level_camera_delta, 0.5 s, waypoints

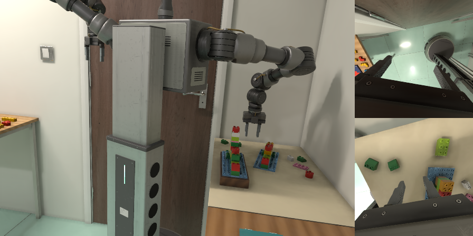R 422 405 1359, 5 99 11, 99 -3 -16, 47. L -463 71 1542, 0 100 0, 84 0 -55, 110. Base. Camera 496, 1 24 97, 100 -6 0

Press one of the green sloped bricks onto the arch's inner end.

R448529561487482504500 L500500499 B500500500
